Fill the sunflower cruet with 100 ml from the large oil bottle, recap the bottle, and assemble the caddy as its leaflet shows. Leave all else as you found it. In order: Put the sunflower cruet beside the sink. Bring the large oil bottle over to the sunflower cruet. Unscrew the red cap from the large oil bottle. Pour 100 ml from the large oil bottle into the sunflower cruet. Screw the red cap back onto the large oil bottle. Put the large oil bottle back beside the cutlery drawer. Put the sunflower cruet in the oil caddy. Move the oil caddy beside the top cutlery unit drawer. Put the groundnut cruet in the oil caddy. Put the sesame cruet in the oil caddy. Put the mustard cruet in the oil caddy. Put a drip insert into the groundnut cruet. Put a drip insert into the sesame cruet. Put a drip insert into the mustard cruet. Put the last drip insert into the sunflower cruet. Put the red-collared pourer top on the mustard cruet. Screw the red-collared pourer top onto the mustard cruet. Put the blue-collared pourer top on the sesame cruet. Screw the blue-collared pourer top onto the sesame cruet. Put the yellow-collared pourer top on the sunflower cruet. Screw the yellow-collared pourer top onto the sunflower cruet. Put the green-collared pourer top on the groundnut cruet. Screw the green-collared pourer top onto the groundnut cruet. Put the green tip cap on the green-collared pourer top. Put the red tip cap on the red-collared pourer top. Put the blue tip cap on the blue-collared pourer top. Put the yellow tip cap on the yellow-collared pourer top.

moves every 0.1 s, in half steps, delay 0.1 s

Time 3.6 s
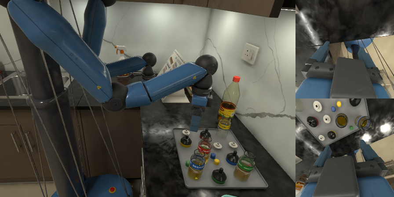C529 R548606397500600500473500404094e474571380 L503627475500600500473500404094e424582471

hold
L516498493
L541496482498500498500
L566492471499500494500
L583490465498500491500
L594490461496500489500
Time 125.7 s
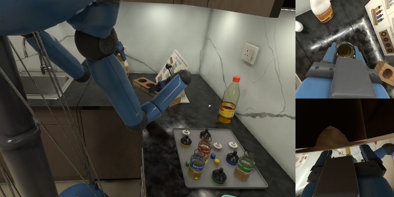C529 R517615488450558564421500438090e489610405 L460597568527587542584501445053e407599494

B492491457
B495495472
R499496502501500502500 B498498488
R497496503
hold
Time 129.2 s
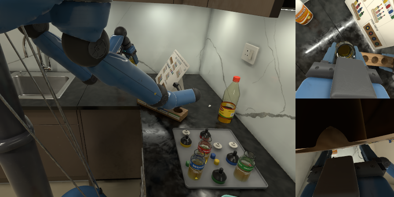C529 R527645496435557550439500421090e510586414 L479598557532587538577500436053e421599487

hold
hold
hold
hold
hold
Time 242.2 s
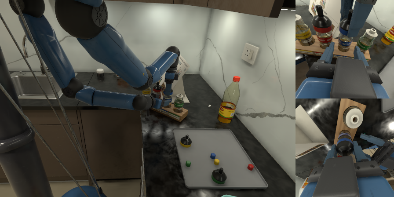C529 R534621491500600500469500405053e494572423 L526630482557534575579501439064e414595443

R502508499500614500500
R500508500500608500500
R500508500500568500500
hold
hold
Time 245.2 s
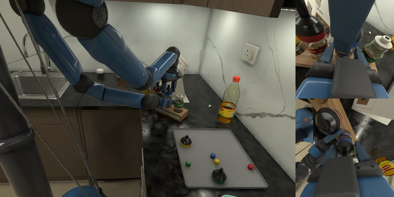C529 R534622491500600499568501573063e493573423 L536635493557534575579500439064e426591446

R500500500500386500500
R500500500500386500500
R499498498501414502485 L500500500500500500482
R499498498501460502500
R500500500500490500500
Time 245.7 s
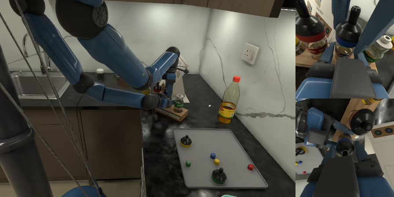C529 R534621491500600499491501600063e494573423 L536635493557534575579500439058e426591446

hold
hold
hold
R500500500500526500500
R500500500500574500494 L499498498500500500490
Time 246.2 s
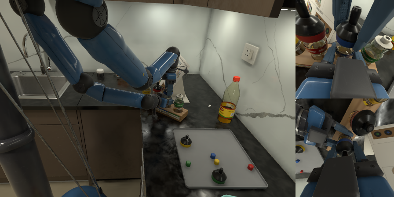C529 R534622491500600499494501600053e493573423 L536635493557534575579500439053e426591446

R500500500499604498500
R500500500499612498500
R500500500501614497500
R500500500499614498500
R500500500499614498500
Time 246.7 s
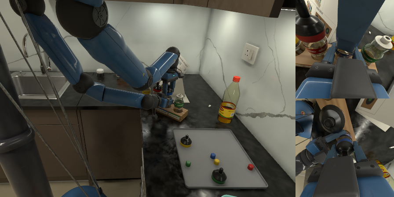C529 R534622491500600499581501559053e493573423 L536635493557534574579500439053e426591446

R500500500499614498500
R500500500499614498500
R500500500499614498500
R500500500499614498500
R500500500499614498500
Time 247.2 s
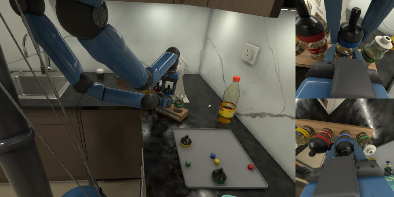C529 R534622491500600500589500455053e493573423 L536635493557535574579499439053e426591446

R499500498499614498500
R499500498499614498500
R500500500500614500500
R500500500498614501500
R500500500498614501500
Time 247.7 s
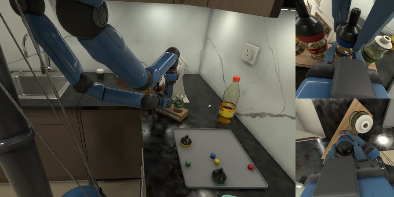C529 R534622491500600500500500400053e493573423 L536635493557535574579500439053e426591446

R499500498500614500500
R499500498500614500500
R498500501498614501500
R498500501498588501500
R498500501500540500500
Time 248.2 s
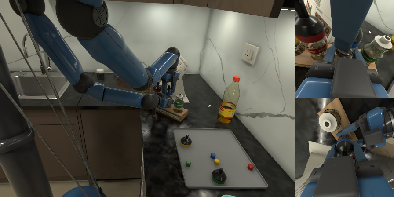C529 R534622491500600499410500457053e493573423 L536635493557535574579500439053e426591446

hold
hold
R500500500501500502510 L500498500
hold
hold
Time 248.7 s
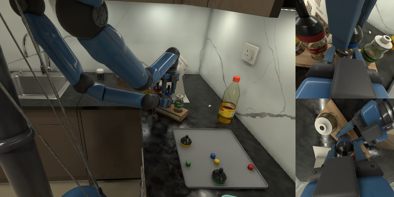C529 R534622491500600500408500460053e493573423 L536635493557535574579500439053e426591446

hold
hold
hold
R499498498500492500500
R499498498500452500500
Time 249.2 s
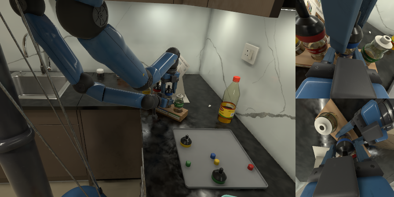C529 R534622491500600500409500459063e493573423 L536635493557534574579500439053e426591446

R499498498500408500500
R498498501500390500500
R498500501500388500500
R500500500500386500500
R499500498500386500500
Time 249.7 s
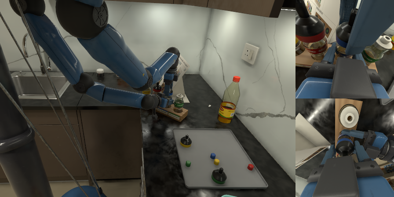C529 R534622491500600500475500403063e493573423 L536635493557534574579500439053e426591446

R499498498500386500500
R500498500500386500500
R500500500500388500500
R497500499498386501500
R497500499498386501500
